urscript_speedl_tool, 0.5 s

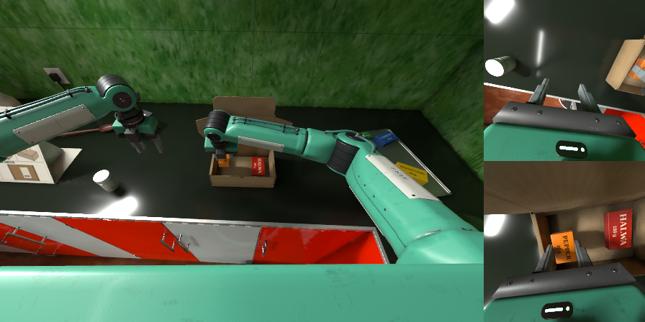R -69 567 458, 1 98 21, 100 0 -2, 41. L -309 464 413, 0 100 0, 100 0 1, 60. Base. Head 0 52. Camera 653, 0 79 61, 100 0 0

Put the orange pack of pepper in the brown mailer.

speedl(in_tool([-0.022, 0.004, 0.106, 0.00, -0.01, 0.00]), a=5) # right
rq_move(125) # right
speedl(in_tool([0.000, 0.000, 0.000, 0.00, 0.00, 0.00]), a=5) # left
rq_move(116) # left
set_base([0.000, 0.000, 0.000])
set_head([0.00, 0.00])
